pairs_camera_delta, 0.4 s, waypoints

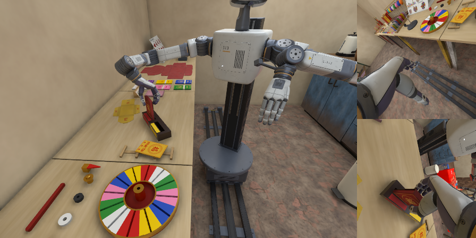R -157 -88 905, 9 97 21, 86 -18 48, 42, tips 15 18 124, 21 75 126, 4 75 125, -12 75 121, -28 78 109. L 347 -22 668, 3 84 54, 58 -46 68, 96, tips 15 12 123, 21 -104 125, 4 -106 125, -12 -107 121, -28 -103 103. Base. Camera 525, -4 -84 -54

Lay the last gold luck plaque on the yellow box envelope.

R: position x=-2 y=-54 z=-35 grip=-1 thumb thumb_x=+0 thumb_y=-1 thumb_z=+0 index index_x=+0 index_y=+0 index_z=+0 middle middle_x=+0 middle_y=+0 middle_z=+0 ring ring_x=+0 ring_y=+0 ring_z=+0 little little_x=+0 little_y=+0 little_z=+0 | L: position x=+0 y=-4 z=-3 thumb thumb_x=+0 thumb_y=+0 thumb_z=+0 index index_x=+0 index_y=-2 index_z=+0 middle middle_x=+0 middle_y=+0 middle_z=+0 little little_x=+0 little_y=-3 little_z=-1
